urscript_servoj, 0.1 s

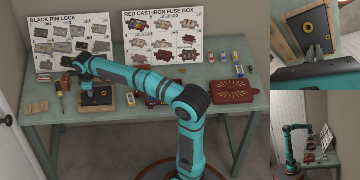R joints -73 -2 106 0 75 -33, 231 548 62, 0 0 -100, -96 -28 0, 9. Camera -770 -70 1521, 58 22 -78, 31 -95 -4
servoj([-1.2696, -0.0270, 1.8586, 0.0021, 1.3065, -0.5835])
rq_move(233)

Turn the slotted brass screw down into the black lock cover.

servoj([-1.2688, -0.0302, 1.8626, 0.0018, 1.3054, 0.0615])
rq_move(255)
